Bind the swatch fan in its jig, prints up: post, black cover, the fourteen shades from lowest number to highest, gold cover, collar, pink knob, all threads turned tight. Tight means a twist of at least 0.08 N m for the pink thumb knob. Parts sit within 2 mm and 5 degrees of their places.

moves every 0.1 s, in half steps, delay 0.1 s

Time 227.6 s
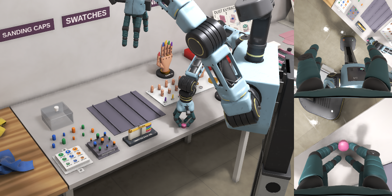C533 R552787640500600500400500491023t519482631i519521631m481514630r481487630e593688687 L493634555500600500525500597112t519566631i519434631m481434631r481566631e545617514

Rt500513494i500478491m500483492r500518491
R501496497t500514495i500478491m500483493r500517492
R501486497i500477491
R501470497
R501444497500496500500
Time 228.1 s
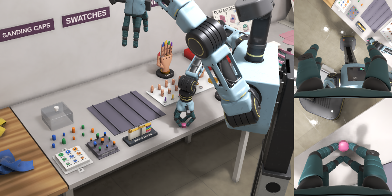C533 R552786640500600500400500491020t519483630i519519631m481506627r481495627e593687688 L493634555500600500525500597112t519566631i519434631m481434631r481566631e545617514

R496422497500494500500i500479491
R479404491500490500500i500480492m500490495r500510495
R456398481500490500500
R426418467502488499500t500512496m500491496r500509496
R400444456502488499500i500481493m500492496
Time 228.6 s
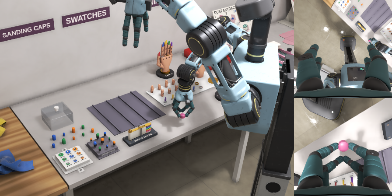C533 R548769639499600500401499486020t519483630i519519631m481506627r481495627e597682689 L493634555500600500525500597112t519566631i519434631m481434631r481566631e545617514

R380470448500486500500e379490456
R372486443500486500500t500511496i500482493
R370492442499486503500
R372496443499486503500m500493496r500508496
R372498443499486503500t500510497i500483494m500494497
